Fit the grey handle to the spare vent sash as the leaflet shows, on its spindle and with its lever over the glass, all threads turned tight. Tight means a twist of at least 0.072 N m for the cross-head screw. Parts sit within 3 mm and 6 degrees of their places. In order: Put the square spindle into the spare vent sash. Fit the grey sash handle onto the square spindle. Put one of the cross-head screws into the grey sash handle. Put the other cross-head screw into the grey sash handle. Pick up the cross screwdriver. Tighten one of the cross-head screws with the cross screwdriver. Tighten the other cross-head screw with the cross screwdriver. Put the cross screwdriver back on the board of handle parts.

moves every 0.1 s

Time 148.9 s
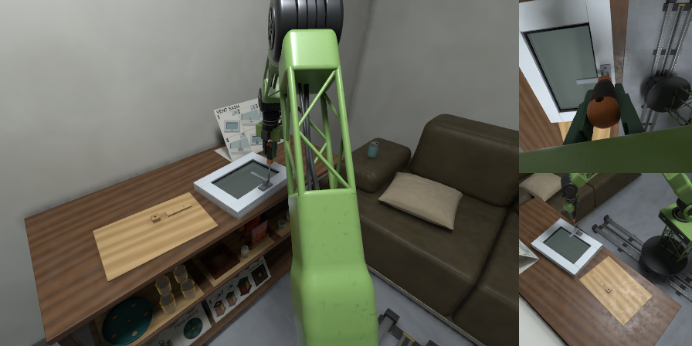C534 R512638483500600500578500438031e521509388

R500502500500541500500
R500502500500541500500
R500502500500541500500
R500502500500540500500
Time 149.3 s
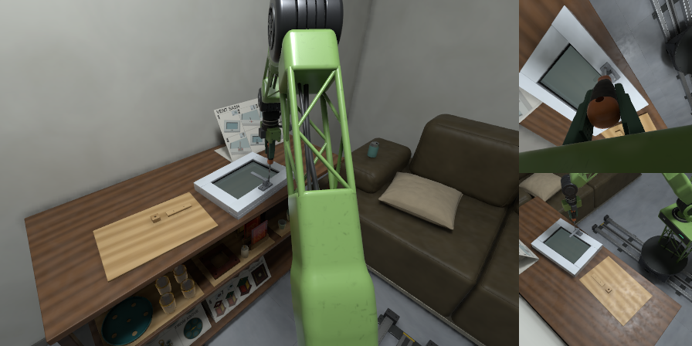C534 R512638483500600500527500404031e521509388

R500502500500540500500
R500502500500541500500
R500502500500541500500
R500502500500540500500
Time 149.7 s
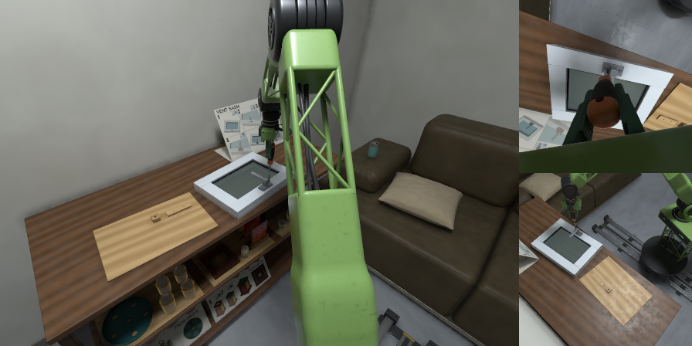C534 R512638483500600500467500406031e521509388

R500502500500540500500
R500502500500541500500
R500502500500541500500
R499502501500540500500
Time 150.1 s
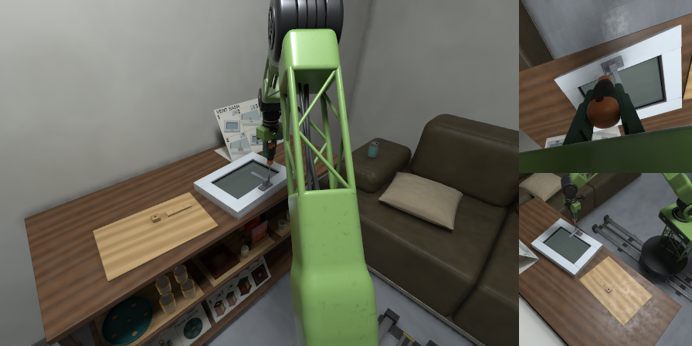C534 R512638483500600500419500442031e521509388

R500502501500530500500
R500502500500514500500
hold
hold
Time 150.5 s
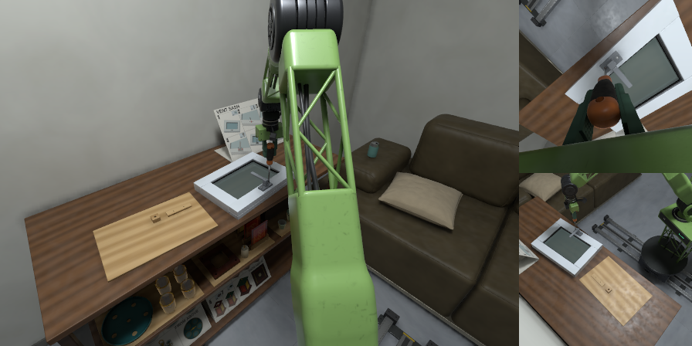C534 R512638483500600500406500466031e521509388

hold
R500499500500498500500
R500496500500494500500
R500496500500481500500
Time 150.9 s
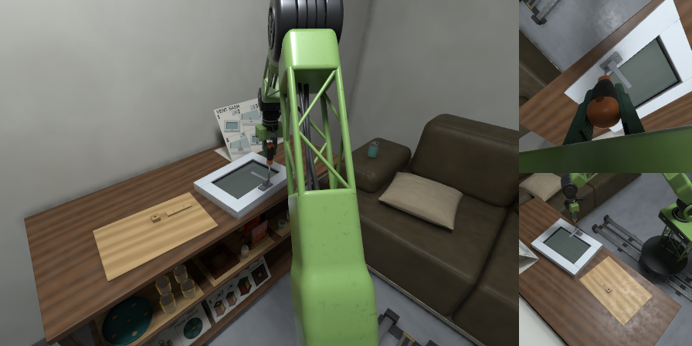C534 R512637483500600500408500462032e521509387

R500498500500467500500
R500500501500462500500
R500500500500461500500
R500500500500461500500
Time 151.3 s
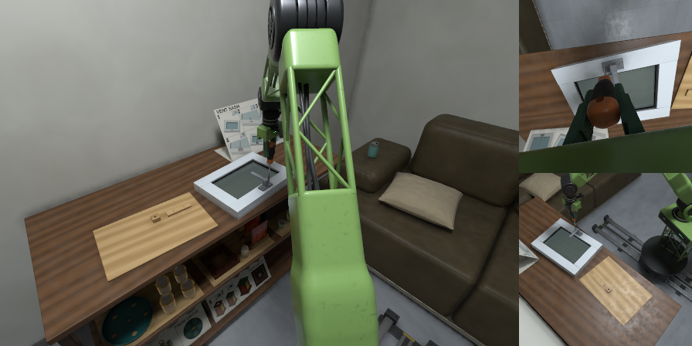C534 R512637483500600500442500419032e521509387

R500499500500461500500
R500499500500461500500
R500500500500461500500
R500500500500460500500
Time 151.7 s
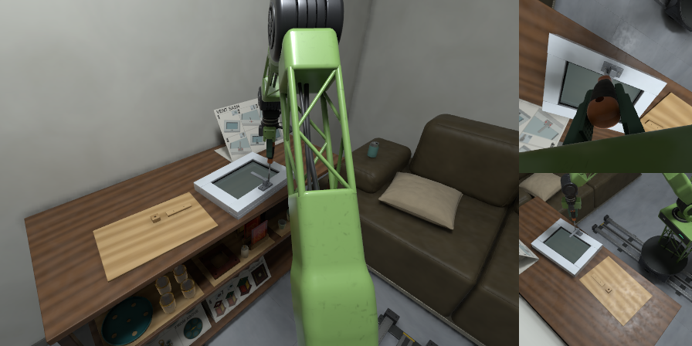C534 R511636483500600500498500400032e521509387

R501500500500460500500
R501500500500461500500
R500500500500461500500
R500500500500461500500
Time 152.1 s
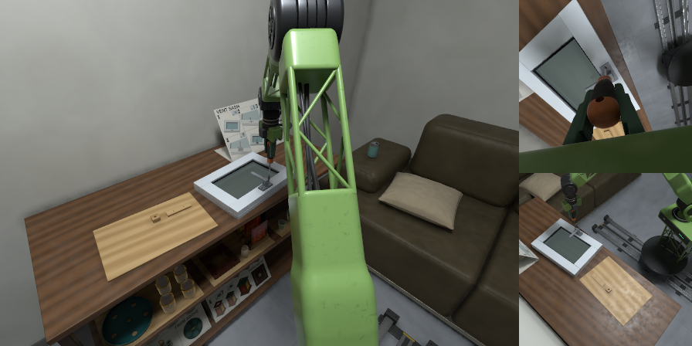C534 R512637483500600500556500417032e522509387

R500500500500461500500
R500500501500461500500
R500500501500461500500
R500499500500460500500
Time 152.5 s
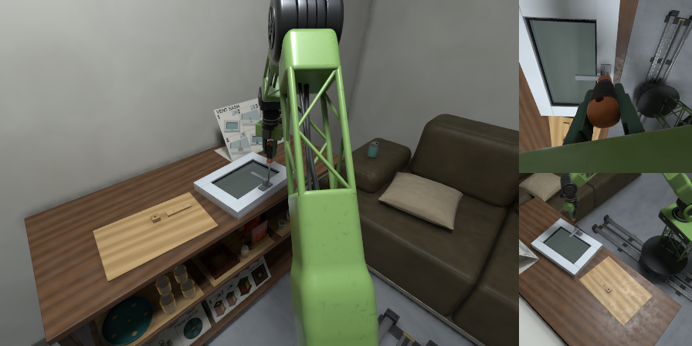C534 R512637483500600500593500464032e522509388

R500499500500460500500
R500500500500461500500
R500500500500461500500
R500500500500461500500
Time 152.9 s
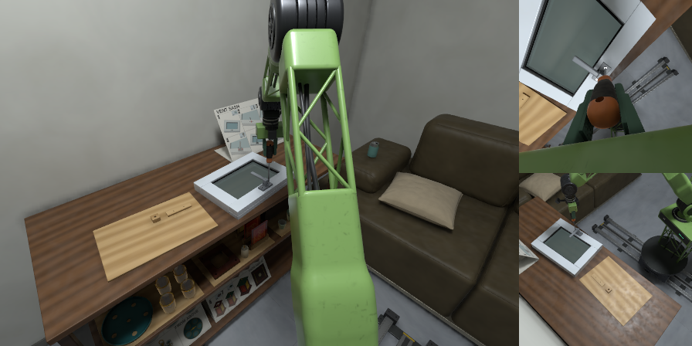C534 R512637483500600500597500524032e522509388

R500500500500461500500
R499500500500461500500
R499500500500460500500
R500499500500460500500
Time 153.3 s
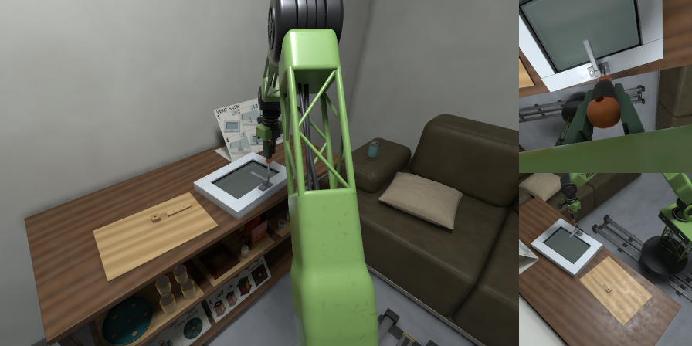C534 R511637483500600500565500576032e521509388

R500500500500461500500
R500500500501461500500
R500500500501461500500
R500499499500461500500
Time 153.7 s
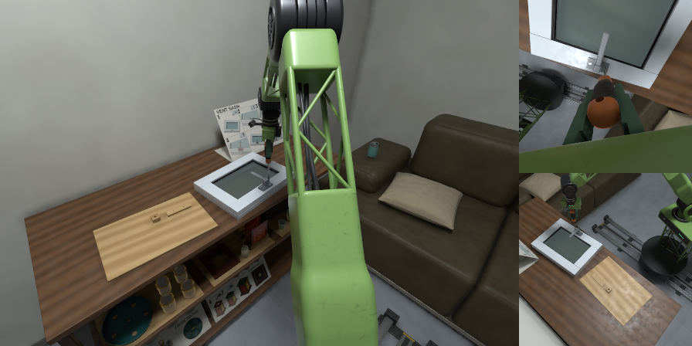C534 R511637483500600500510500599032e521509387

R500500500500461500500
R500500500500462500500
R500502500500474500500
R500505500500490500500
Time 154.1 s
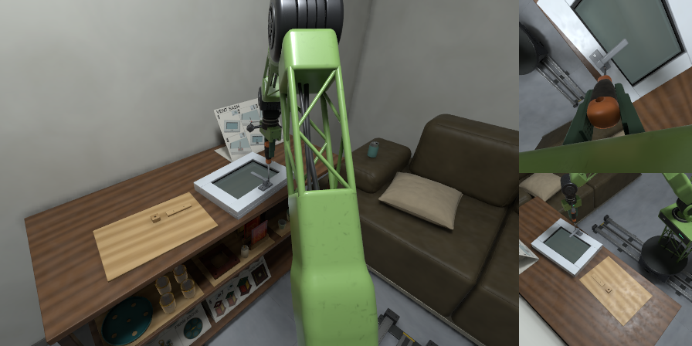C534 R511637483500600500459500591032e521509388

R500505500
hold
hold
R500502500500517500500
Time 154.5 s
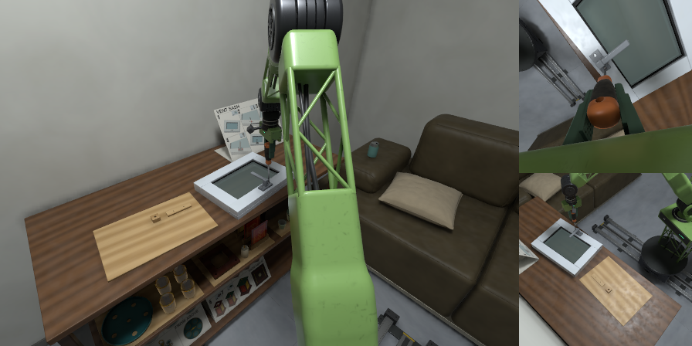C534 R511638483500600500461500592032e521510388

R500502500500534500500
R500502500500540500500
R500502500500541500500
R500502500500541500500
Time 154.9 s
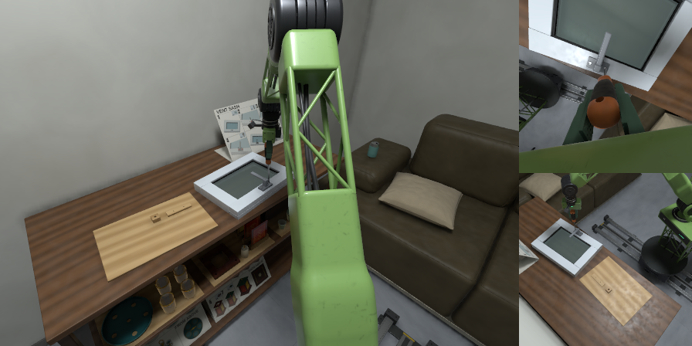C534 R511638483500600501520499598031e521509388

R500502500499540500500
R500502500499540500500
R500502500500541500500
R500502500500541500500
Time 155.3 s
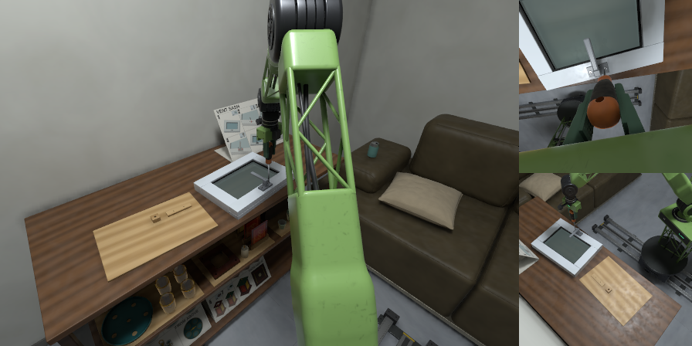C534 R511638483500600501573499569031e521509388

R500502500500540501500
R500502500500540501500
R500502500500541500500
R500502500499541500500
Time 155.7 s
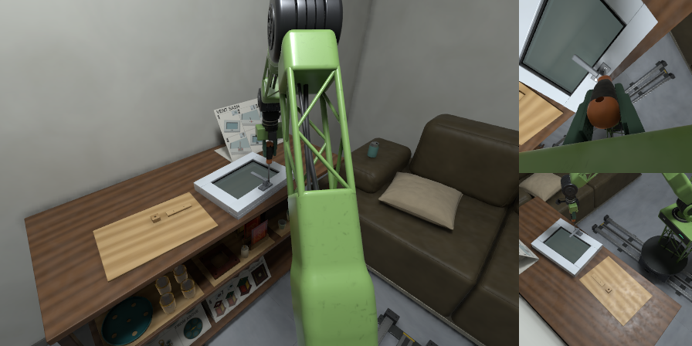C534 R512638483501600500599499514031e521510388

R500502500500541501500
R500502500500541501500
R500502500500540500500
R500502500500540500500
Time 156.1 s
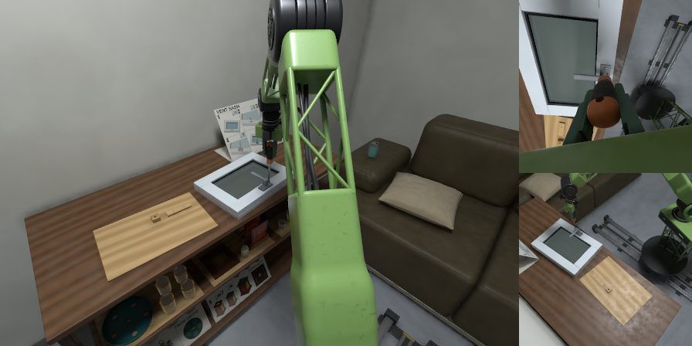C534 R512638483500600500589500455031e521510388

R500502500500541500500
R500502500500541501500
R500502500500540500500
R500502500500540500500
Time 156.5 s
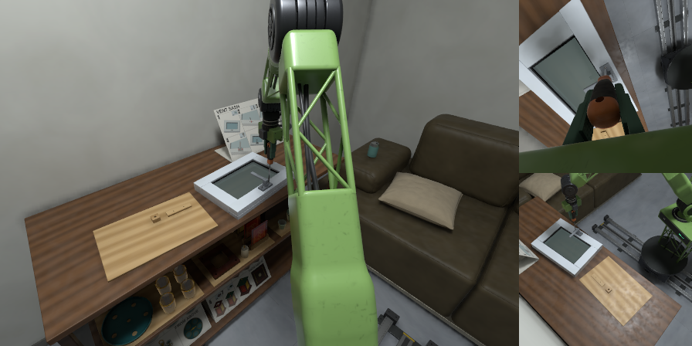C534 R512638483500600500547500412031e521510388

R499502500500538500500
R500502500501534500500
R500502500500530500500
R500502500500528500500
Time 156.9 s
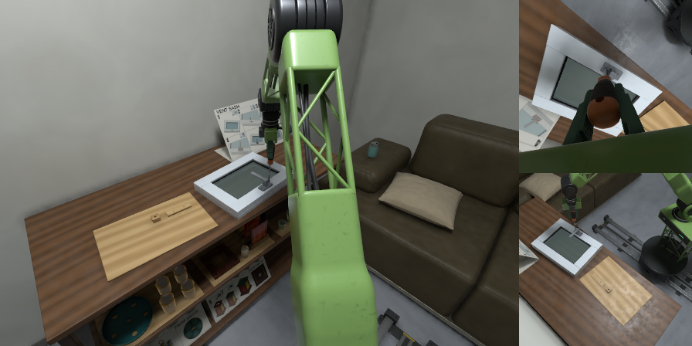C534 R512638483500600500500500400031e521510388

R500502500500528500500
R500502500500528500500
R500502500500528500500
R500502500500529500500
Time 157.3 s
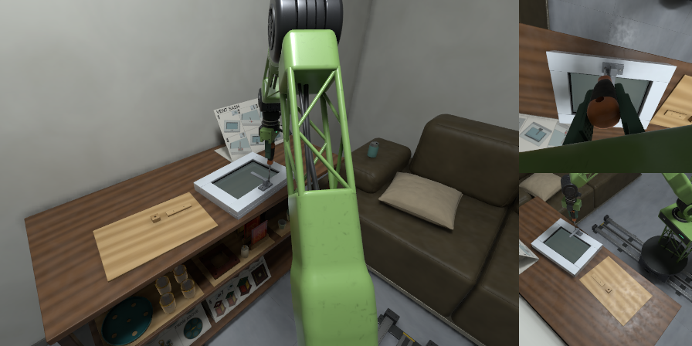C534 R512638483500600500459500409031e521510388

R500502500500529500500
R500502500500528500500
R500502500500528500500
R500502500500528500500
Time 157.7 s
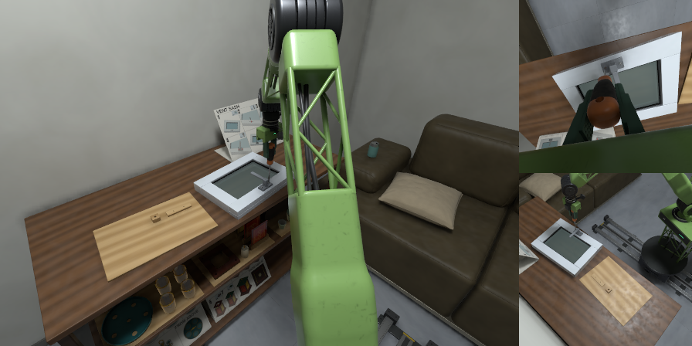C534 R512638483500600500425500434031e521510388

R500502500500528500500
R500502500500528500500
R500502501500523500500
R500502501500512500500
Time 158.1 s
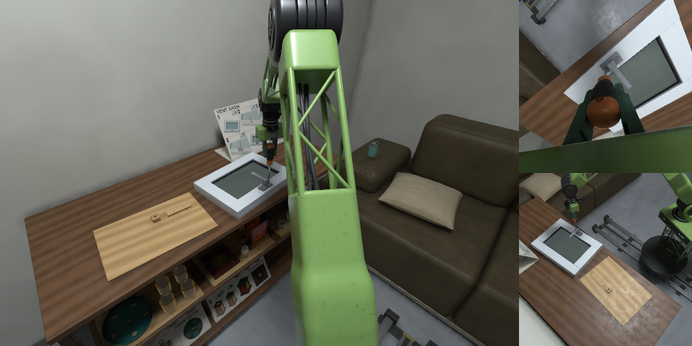C534 R512638483500600500406500465031e521510388

hold
R500502500
hold
R500500500
R500498500500498500500
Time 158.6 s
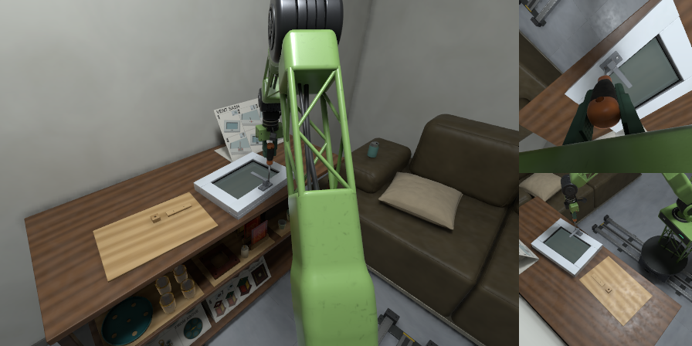C534 R512638483500600500406500466031e521509388

R500496500500489500500
R500496500500474500500
R500498500500463500500
R500500500500460500500
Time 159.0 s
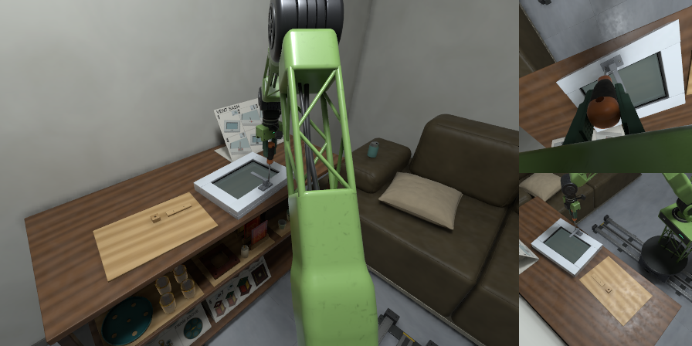C534 R512637483500600500424500435032e521509387

R500500500500460500500
R500500500500460500500
R500500500500460500500
R500500500500460500500
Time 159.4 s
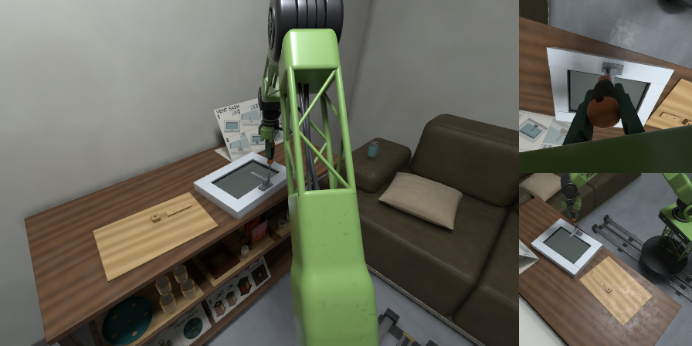C534 R512637483500600500477500403032e521509388

R500500500500460500500
R500500501500460500500
R500500500500463500500
R500503500500477500500
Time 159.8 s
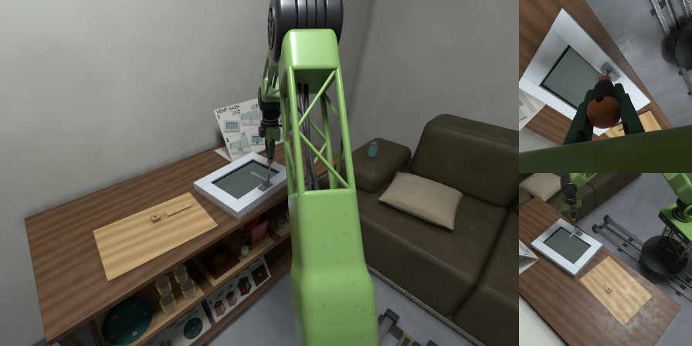C534 R512637483500600500536500407032e521509388

R500505500
hold
R500502500
hold
hold
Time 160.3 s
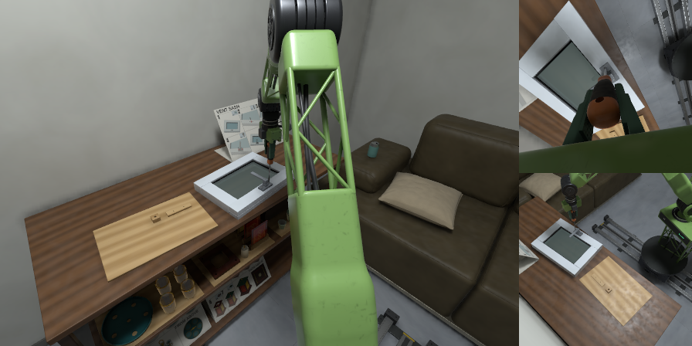C534 R512638483500600500542500409031e521510388

R500502500500510500500
R500502500500520500500
R500502500500525500500
R500502500500527500500
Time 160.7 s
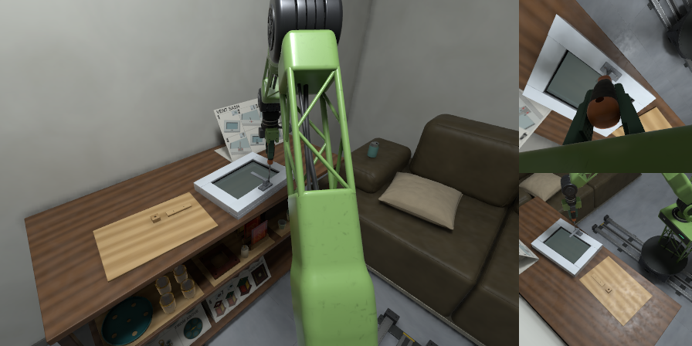C534 R512638483500600500514500401031e521510388

R500502500500528500500
R500502500500528500500
R500502500500529500500
R500502500500529500500
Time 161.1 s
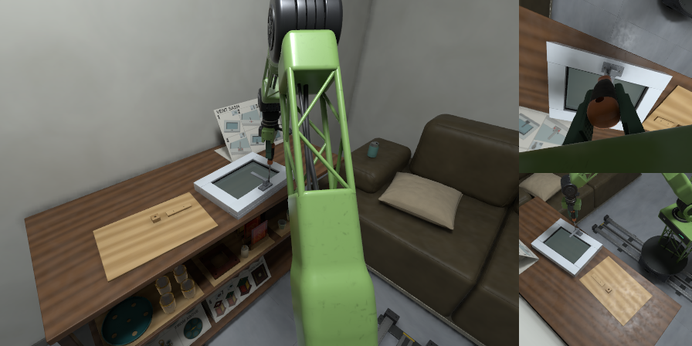C534 R512638483500600500473500404031e521510388

R500502500500529500500
R500502500500528500500
R500502500500522500500
R500500500500490500500
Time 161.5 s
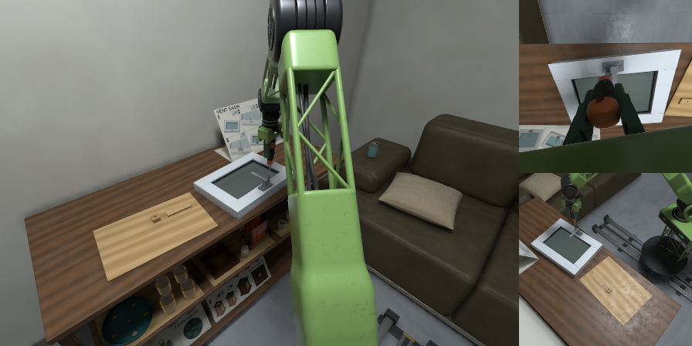C534 R511638483500600500447500415031e521510388

hold
hold
hold
hold
R500501500500507500500
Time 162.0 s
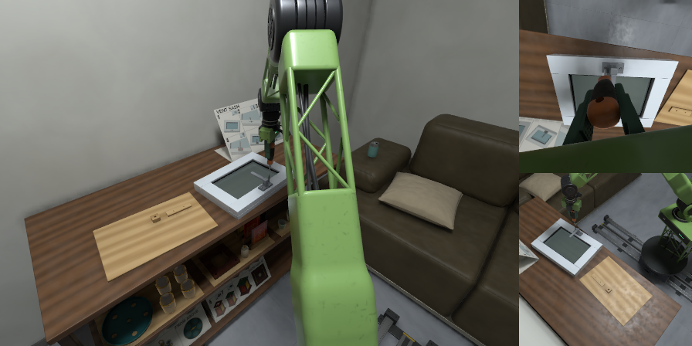C534 R511638483500600500456500410032e521510388

R500502500500514500500
R500502500500516500500
R500502500500515500500
R500502500500509500500
